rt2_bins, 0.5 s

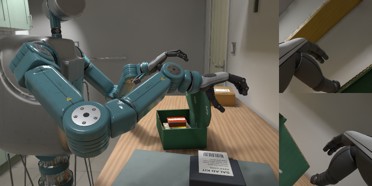R 662 -246 1056, 63 6 -77, 77 4 64, 67, tips 15 6 124, 21 88 125, 4 88 125. L 562 -20 1140, 89 -26 -36, -35 10 -93, 60, tips 16 -8 124, 21 -83 125, 5 -83 125. Base. Camera 336 -879 1230, 6 98 -21, 100 -7 -4

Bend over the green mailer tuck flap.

0 128 128 128 128 128 128 77 128 128 128 128 128 128 128 128 128 149 126 85 137 163 127 74 128 126 128 128 128 128 128 128 128 128 128 128
